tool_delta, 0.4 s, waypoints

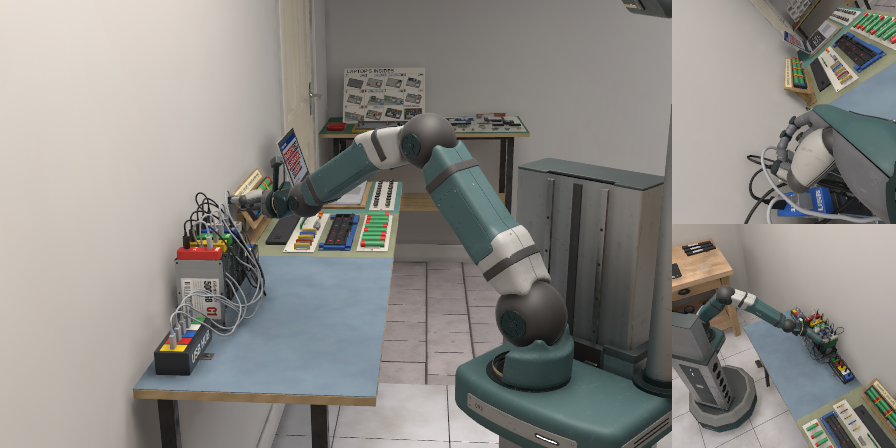R -256 462 1725, -98 7 16, 17 35 92, 0, tips 19 39 106, 22 52 108, 6 45 63. Base. Camera 681, -1 29 96, 100 2 0

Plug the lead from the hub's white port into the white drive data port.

R495505500500499499500t500506497i499493496m500500500 B500500500
